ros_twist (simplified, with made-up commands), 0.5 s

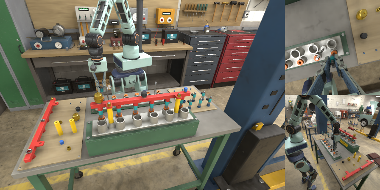R 326 -342 119, 0 1 -100, -25 -97 -1, 15. Base. Camera 1110 -516 567, -73 43 -54, 49 87 3

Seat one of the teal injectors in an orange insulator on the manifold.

twist: {linear: {x: -0.002, y: -0.010, z: -0.014}, angular: {x: 0.00, y: 0.00, z: 0.00}}
gripper: {position: 0.000}
cmd_vel: {linear: {x: 0.000, y: 0.000}, angular: {z: 0.000}}
